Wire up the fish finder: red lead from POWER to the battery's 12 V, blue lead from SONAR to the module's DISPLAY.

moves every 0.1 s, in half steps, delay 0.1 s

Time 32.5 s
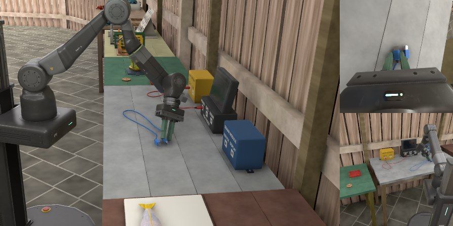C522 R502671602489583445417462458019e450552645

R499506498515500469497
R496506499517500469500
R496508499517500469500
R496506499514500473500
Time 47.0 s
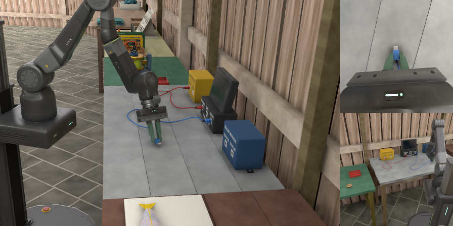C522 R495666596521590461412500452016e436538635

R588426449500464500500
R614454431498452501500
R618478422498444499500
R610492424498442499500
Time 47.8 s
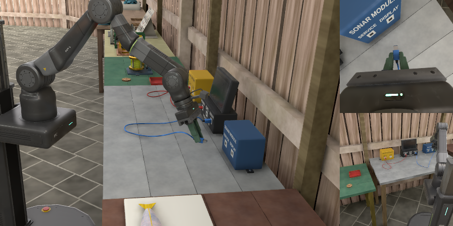C522 R534656569542590485466500406016e444549619

R541514455499438498500
R550526468500446500500
R550532482500462500500
R535524493498478499500
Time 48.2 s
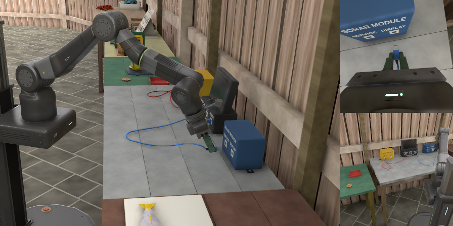C522 R546662560544589505510501401016e452566605

R517508498499490498500
hold
R499498502
hold
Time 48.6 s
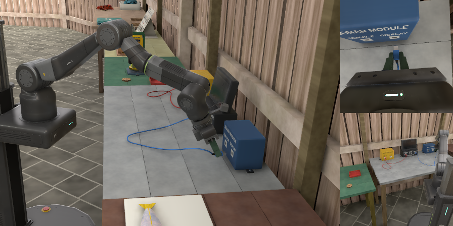C522 R548663559545589507514500401016e453569604

hold
hold
hold
R499498502
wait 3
R501498502
R505498503
R511500505
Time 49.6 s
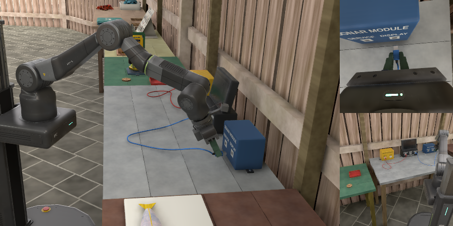C522 R549663559545589507514500401016e454570604

R517500507502500501500
R519500507
R517500505
R515498504
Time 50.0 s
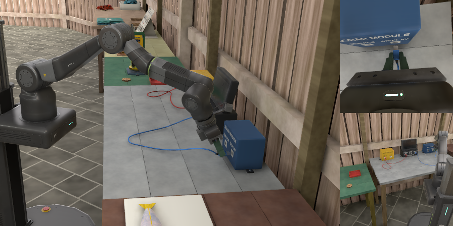C522 R552664560545589507514501401016e456573605

R514498504
R512498503
R508498502
R506498502
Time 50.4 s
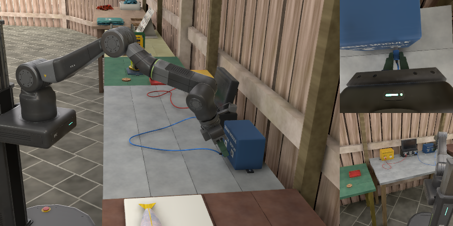C522 R555664561544589508515501401016e457576605

hold
hold
R508498502
R512498503
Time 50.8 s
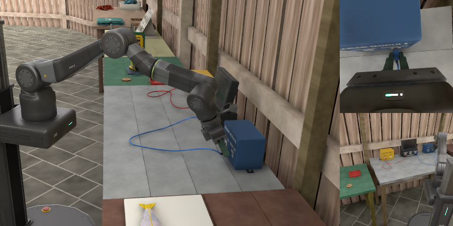C522 R556664561544589508515501401016e458577605

R519498505499502496500
R526500505500502494500
R526500505
R526500505500500494500
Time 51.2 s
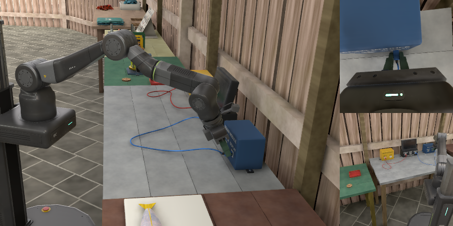C522 R557664561544590508514501401016e459579605

R526500505
hold
R526500505
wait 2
R519500505
R512500503500502494500
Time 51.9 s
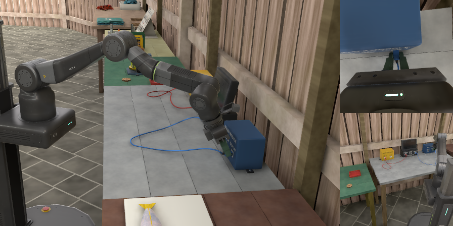C522 R557664561544590507514501401016e459579605

R503498503499502496500
R499498504
R499498504501500498500
R499498504
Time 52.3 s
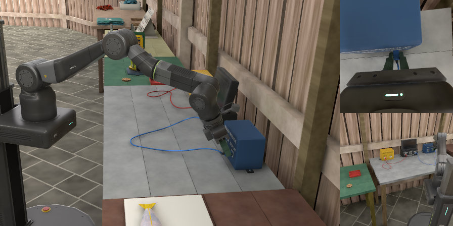C522 R557664561544589507514501401016e458578605

hold
hold
R501498504
R503498505501500498512
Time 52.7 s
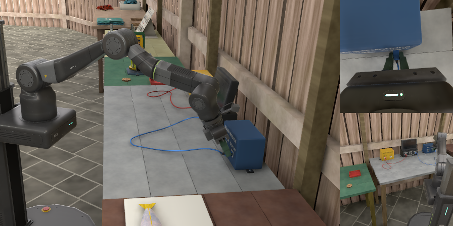C522 R557664561544589507514501401016e458578605

hold
R501498502
hold
hold
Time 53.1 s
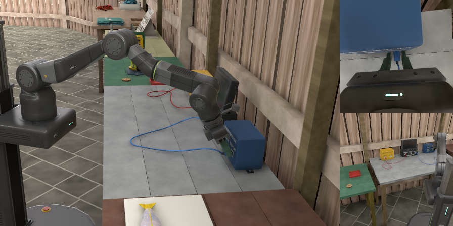C522 R558664561545589507514501401028e458578605

hold
hold
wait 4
R492494500
R482484499
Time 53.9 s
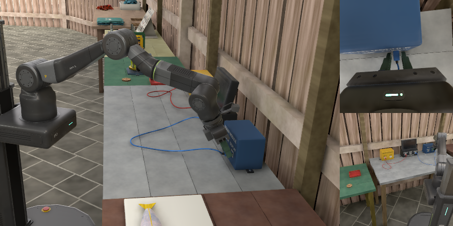C522 R557664561545589507514501401028e458577605

R462460496
R442438493500500500522
R422420489
R414412489
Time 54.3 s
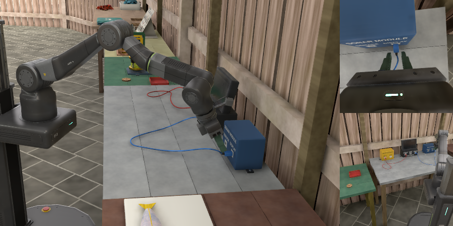C522 R548654560545589507514501401028e449562605

R420416491
R431430494
R454456496
R478476498
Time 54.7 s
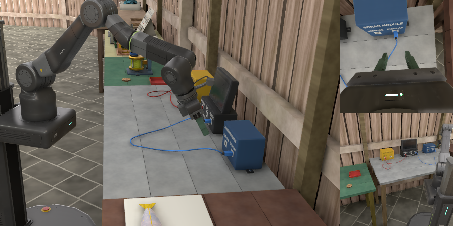C522 R532638557545589507514501401050e437548607

R492492500
hold
hold
hold
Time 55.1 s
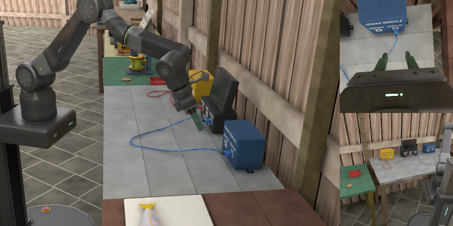C522 R530636557545589507514501401050e437547607

hold
hold
hold
hold
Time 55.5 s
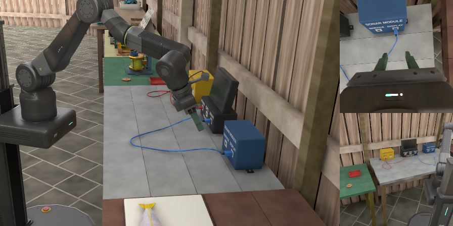C522 R530636557545589507514501401050e437547607

hold
hold
hold
hold
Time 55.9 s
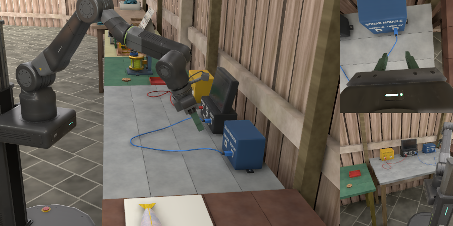C522 R530636557545589507514501401050e437547607

done
